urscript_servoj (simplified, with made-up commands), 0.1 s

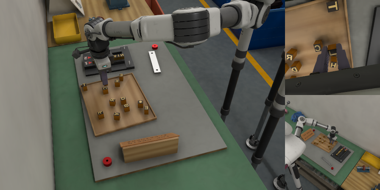R joints -36 106 109 97 75 70 -61, 763 -87 58, 0 -1 -100, 9 -100 1, 18. Torso joints 626. Base. Camera 822 780 772, -17 -71 -68, -96 26 -3
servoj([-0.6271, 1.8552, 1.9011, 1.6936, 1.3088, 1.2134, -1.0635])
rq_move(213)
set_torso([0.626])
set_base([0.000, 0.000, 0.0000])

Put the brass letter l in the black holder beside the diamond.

servoj([-0.6321, 1.8789, 1.8632, 1.6919, 1.2813, 1.2499, -0.9807])
rq_move(255)
